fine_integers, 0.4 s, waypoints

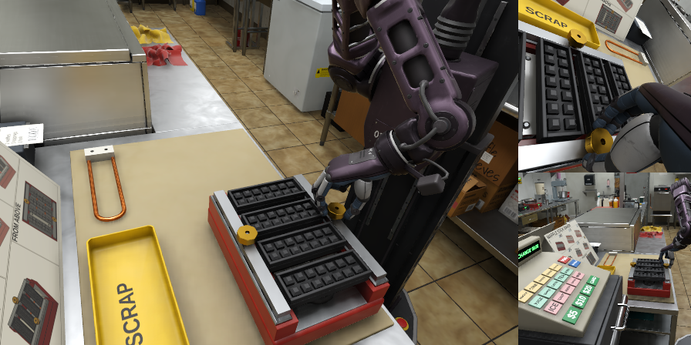R 386 35 115, -1 0 -100, 47 -88 0, 25, tips 13 20 105, 21 57 105, 6 59 106, -8 34 56, -18 33 50. Base. Camera 797 207 484, -62 -51 -60, -70 71 11
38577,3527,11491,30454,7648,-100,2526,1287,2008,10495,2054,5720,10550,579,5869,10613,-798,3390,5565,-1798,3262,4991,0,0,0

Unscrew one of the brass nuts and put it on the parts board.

38509,3485,11470,24453,19747,-97,494,1519,5070,9251,1823,4149,10081,503,4316,9964,-798,3390,5265,-1707,3365,4709,54,1,10
